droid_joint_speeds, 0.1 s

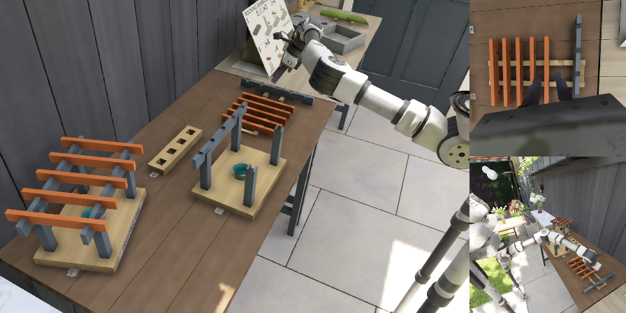R joints -11 103 98 75 102 83 -85, 885 -232 128, 42 16 -89, 35 -94 0, 29. Torso joints 644. Camera 304 932 828, 41 -64 -65, -82 -57 4

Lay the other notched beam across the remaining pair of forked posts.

[0.39, -0.17, 0.04, -0.45, 0.04, -0.20, 0.46, 0.74, 0.000]
